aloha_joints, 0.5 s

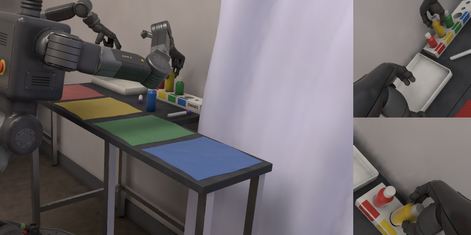R joints 83 5 -53 67 39 -83 32, 665 12 110, 0 0 -100, 97 25 0, 29, tips 15 23 124, 24 68 125, 6 68 125, -10 43 56, -22 42 51. L joints 100 67 -73 113 82 -74 28, 503 264 170, 0 -1 -100, -94 35 0, 62, tips 15 -8 124, 23 -85 126, 6 -86 125, -10 -40 66, -22 -39 59. Torso joints 193. Base. Camera -506 -1336 445, 65 71 -28, 75 -66 7
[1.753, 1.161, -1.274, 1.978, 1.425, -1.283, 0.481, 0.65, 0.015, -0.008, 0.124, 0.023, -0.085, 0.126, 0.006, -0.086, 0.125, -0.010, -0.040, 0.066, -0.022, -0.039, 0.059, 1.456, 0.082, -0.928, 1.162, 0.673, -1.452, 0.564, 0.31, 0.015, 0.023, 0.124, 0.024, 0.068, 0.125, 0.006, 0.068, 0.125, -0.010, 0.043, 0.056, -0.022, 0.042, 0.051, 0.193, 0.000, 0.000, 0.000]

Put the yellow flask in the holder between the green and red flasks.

[1.754, 1.161, -1.274, 1.978, 1.424, -1.283, 0.482, 0.65, 0.015, -0.008, 0.124, 0.024, -0.085, 0.126, 0.006, -0.086, 0.125, -0.010, -0.041, 0.066, -0.021, -0.040, 0.059, 1.433, 0.085, -0.934, 1.167, 0.661, -1.434, 0.568, 0.15, 0.017, 0.044, 0.118, 0.022, 0.056, 0.122, 0.006, 0.059, 0.122, -0.010, 0.043, 0.056, -0.021, 0.041, 0.052, 0.193, 0.000, 0.000, 0.000]
